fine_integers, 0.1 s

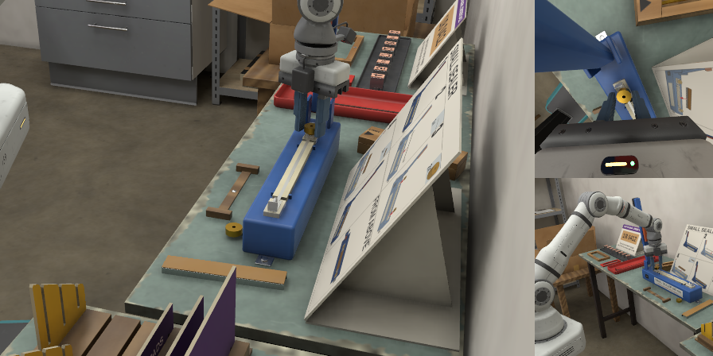R 701 -77 85, 0 1 -100, 76 -65 -1, 30. Base. Camera 506 -1198 592, 10 88 -47, 100 -9 4
70083,-7670,8481,-28497,-13082,-7,2956,0,0,0

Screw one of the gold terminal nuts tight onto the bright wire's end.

70300,-7716,8650,-23698,-20534,22,4005,-4,0,1
